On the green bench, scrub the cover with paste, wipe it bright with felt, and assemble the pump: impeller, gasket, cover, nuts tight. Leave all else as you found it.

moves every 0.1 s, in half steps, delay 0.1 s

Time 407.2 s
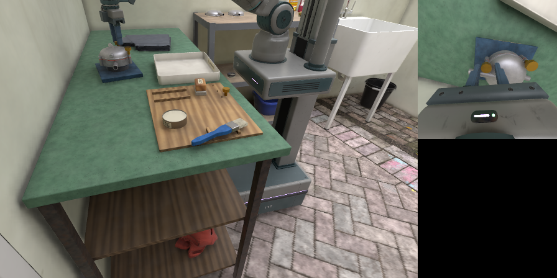C537 R407568507500600500574500432033e489490479

R502500499500376497500
R500500500500374497500e501488522
R498500501500374497500
R500500500499376498500
R501500502499376498500
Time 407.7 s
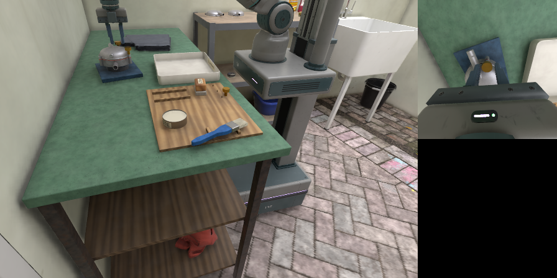C537 R407568507500600500593500536033e490486485

R501500502502374499500
R500500500502374499500
R500500500500376497500
R500500500500376497500
R500500500500374500500
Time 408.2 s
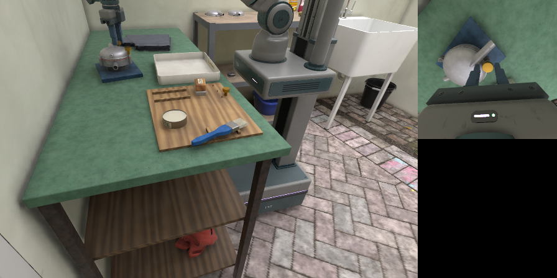C537 R407568507500600500509500600033e490483493

R500500500500374500500e502496523
R501500502500376497500
R500502500500382497467
R500500500500420500500
R503498498500466500500
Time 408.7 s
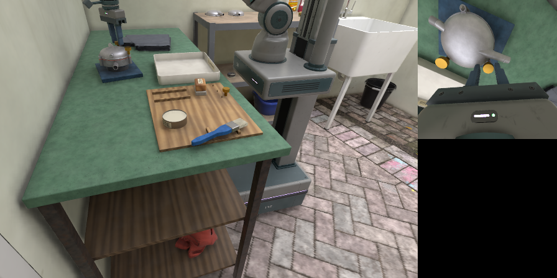C537 R407568507500600500415500553023e491482500

hold
R503500498500506500500
R503498498500544500500
R503498498500588500500
R503498498498614501500
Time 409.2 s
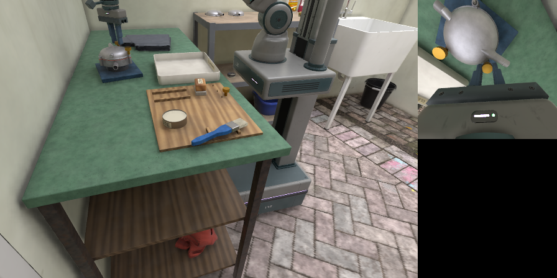C537 R407568507500600500413500549022e491482500

R503498498498620501500
R503498498500622503500
R502498496500624503500
R502498496500624503500
R502498496498622501500
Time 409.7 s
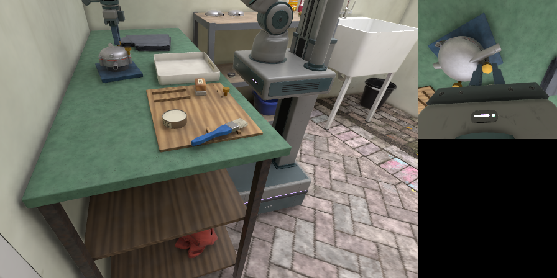C537 R407568507500600500496500600022e490483494

R502498496498622501500e499510464
R502496496500622503500
R502496496500622503500
R502496496500620503500
R501498494500602503500
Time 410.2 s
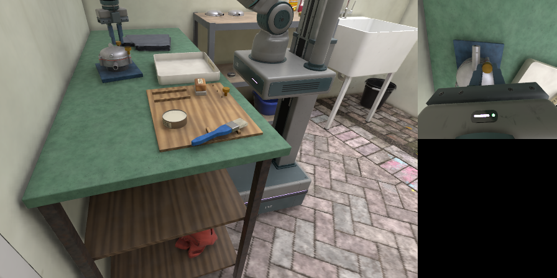C537 R407568507501600500585499552022e490486487

R501500494500580503500
R501500494500566503500
R501500494500562503500
R501500494501550504500
R501500494501536504500
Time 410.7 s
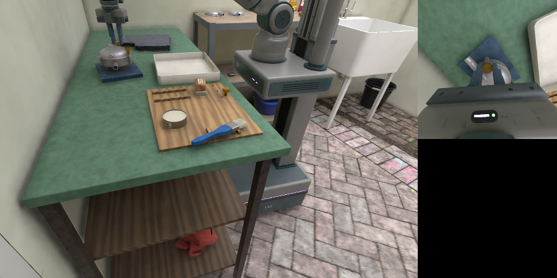C537 R407568507501600500599499486022e489489483

R501500494500528503500
R501500494500526503500
R504500495500526503500
R502500499500498500500
hold
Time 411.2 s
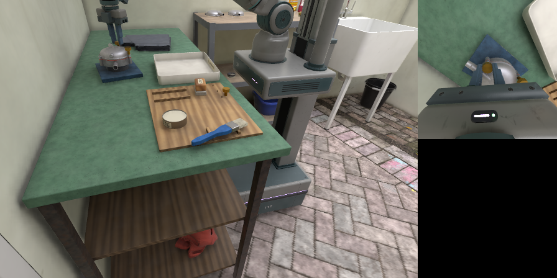C537 R407568507501600500594500465022e489489482

hold
hold
hold
R502500499500500500512
hold
hold
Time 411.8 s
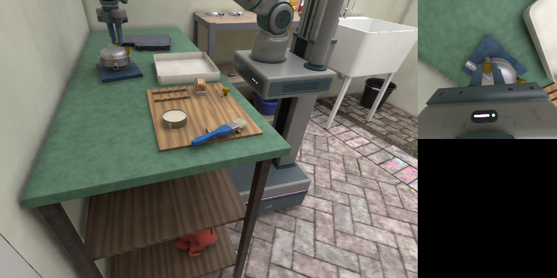C537 R407568507501600500595499469022e489489482

hold
hold
R498494501
R500490500
R503482500500498500500
R508476497500494500500
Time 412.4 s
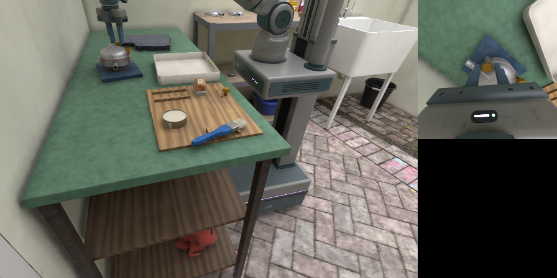C537 R407567507501600500595499469034e489488482

R521470485500484500500
R542466472500470500500
R566468458501452502500
R586476448500438500503
R597488440500428500500
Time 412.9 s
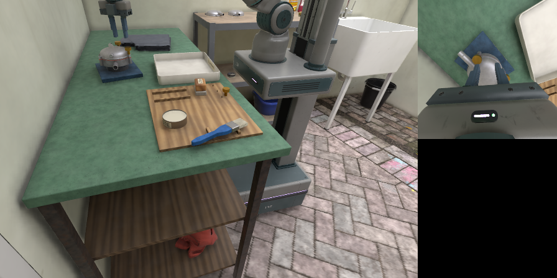C537 R415560502500600501599500489034e497478479

R602494436500424500500
R604500435500422497500
R604504435500422497500
R604510435500424497500
R605514434500424500500
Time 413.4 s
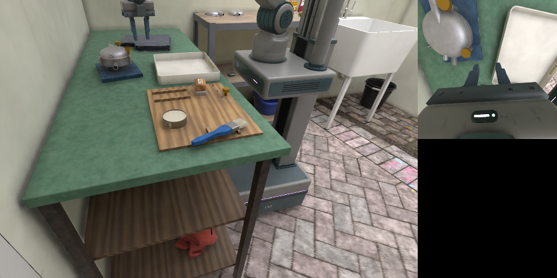C537 R441559486499600500584500554037e519460477

R602520433500422500500
R602524433500422497500
R602524433500424497500
R605524434500424497500
R605524434500422500500
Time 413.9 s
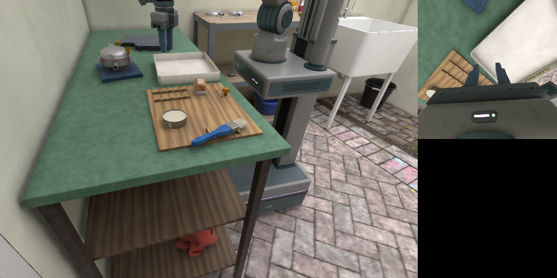C537 R468564469499600500530500595037e536450480

R602526433500422500500
R602526433500424497500
R602524433500424497500
R605526434499422498500
R605528434500424500500
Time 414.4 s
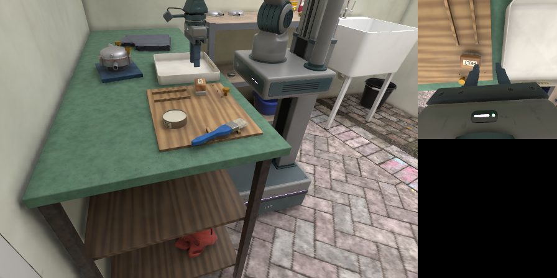C537 R495570452500600500461500592037e546446482

R594530439500430500500
R582528446500438500500
R561524461500454497500
R541518475500470497500
R519510486499486498500
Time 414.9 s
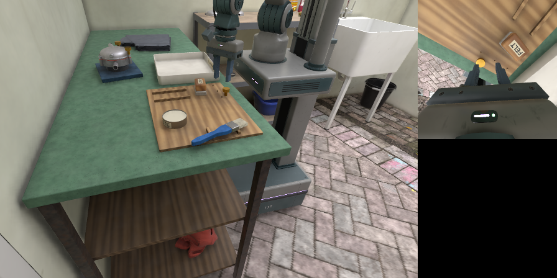C537 R518577438500600500417500555037e550447477

hold
hold
hold
R498504501
R501510502
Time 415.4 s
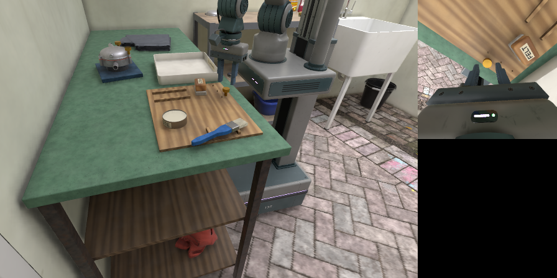C537 R520579436500600500413500550037e550447476

R501518502501500502500
R500524500
R498526501
R498526501
R500520500
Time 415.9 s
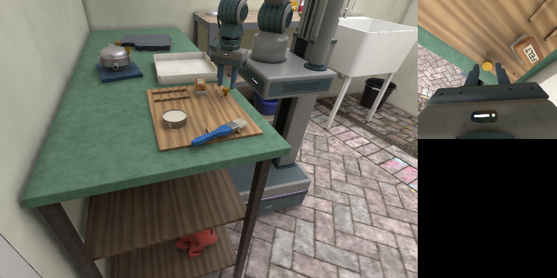C537 R520584436500600500413500550037e547450471

R500514500
R500506500
R500502500
hold
R500500500500500500463
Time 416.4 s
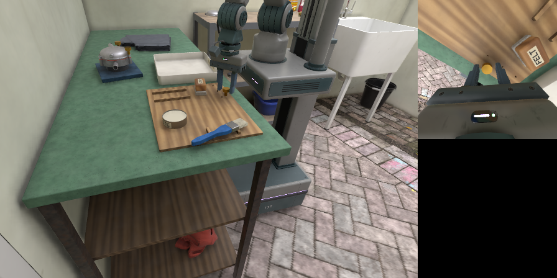C537 R520587436500600500413500550037e546450469

hold
hold
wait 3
R500496500
R500490500
R498480501
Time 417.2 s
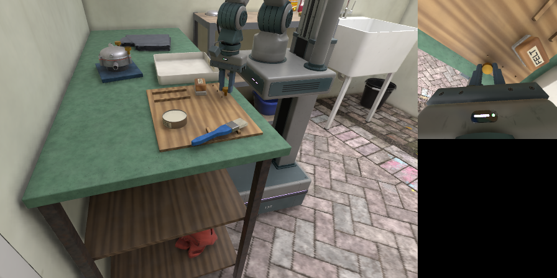C537 R520586436500600500413500550023e546450470

R492470503500496500500
R479456508500490500500
R463444514500482500500
R438438523500470500500
R415440532500458500500
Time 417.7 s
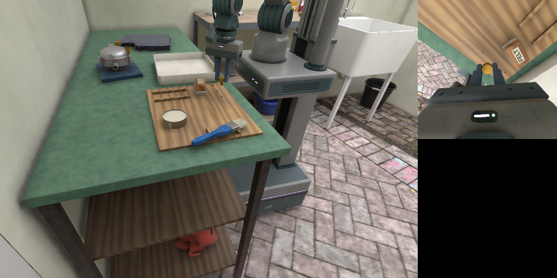C537 R515576438500600500409500542023e549447477

R395450539502448499500e485498523
R384462542503444500500
R378470543501440502500
R375474546501438502500
R376476547500438500500
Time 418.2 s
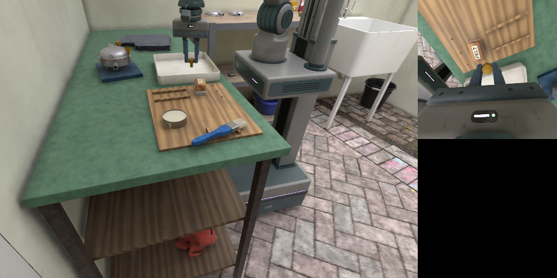C537 R487565448500600500400500495023e543447483

R377476545500438500500
R377476545501438502500
R377474545501438502500
R378476543501438502500
R377478545500438500500
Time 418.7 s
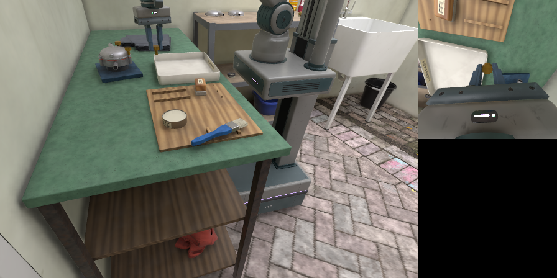C537 R455558459500600500417500444023e526453486

R377480545500438500500
R377484545500438500500
R377490545501438502500
R377498545501438502500
R380508542500440500500
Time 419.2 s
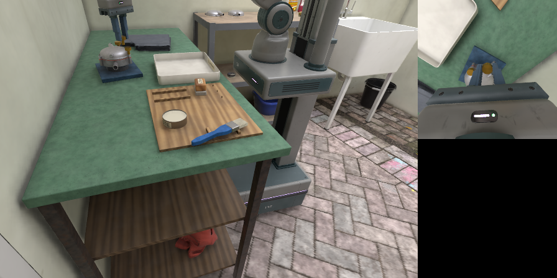C537 R423554471500600500460500409023e505467492

R389518538500444500500
R411528530498456501500
R436532521500468503500
R464528511500482503500
R485520503501492502500
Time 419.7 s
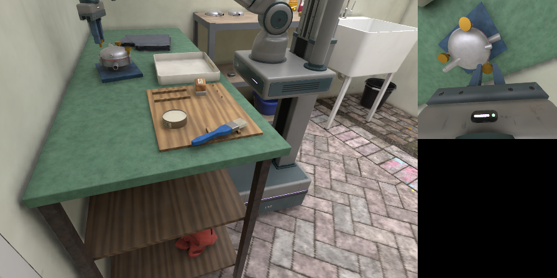C537 R400560479500600500498500400023e486491496

R494508499
hold
hold
R502500499
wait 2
R498502501
R497506500
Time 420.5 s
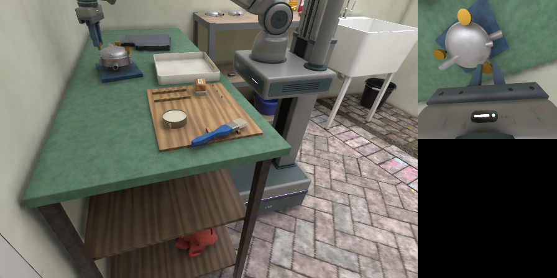C537 R398562479500600500500500400023e484494495

R494510499
R494510499
R496508501
R497508500
R497508500
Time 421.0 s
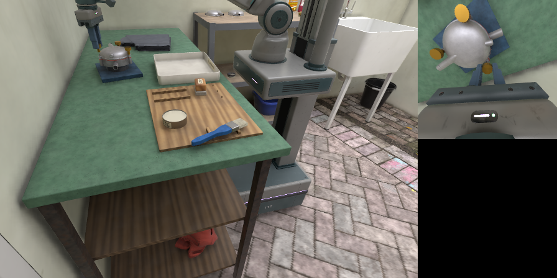C537 R397564479500600500500500400023e483496495

R499510498
R500510500
R501510502
R500510500
R500510500
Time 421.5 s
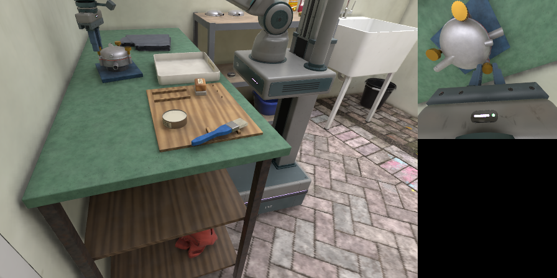C537 R397567479500600500500500400023e483497495

hold
R500500500
hold
hold
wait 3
R500500500501548502500
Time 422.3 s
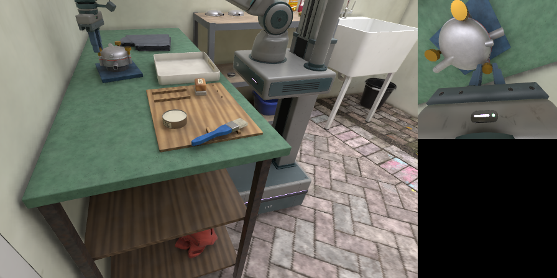C537 R397568479500600500500500400023e483497495

R500498500501598502500
R500498500501624502500
R501498502501626502500
R501498502501626502500
R501498502501626502500
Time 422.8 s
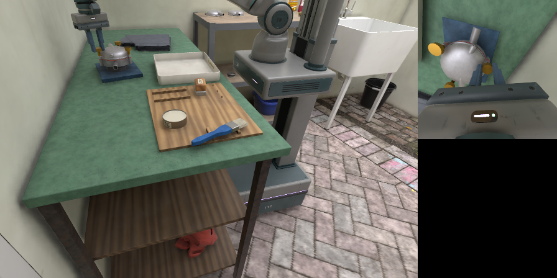C537 R397568479501600500422500437023e483497493

R503498500501626502500
R503498500501626502500
R503496500502626503500
R504496499502626503500
R504496499502626503500
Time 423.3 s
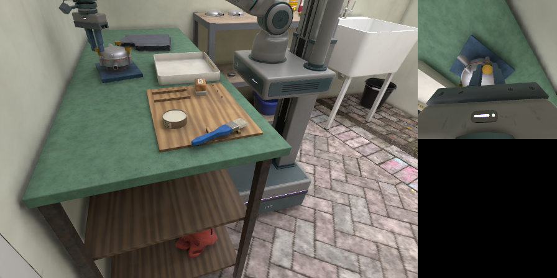C537 R397568479501600500410501543023e483498489

R504496499502626503500
R506496498502626503500
R506496498501626502500
R506496498501626502500e509498471
R506496498501626502500
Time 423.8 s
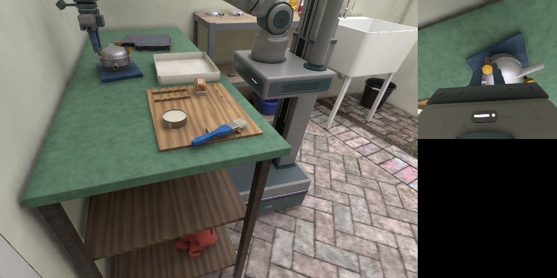C537 R397568479501600499499501600022e484498485

R505494496501626502500
R506494495501626502500
R506494495500626500500
R505492494498626501500
R505492494498626501500
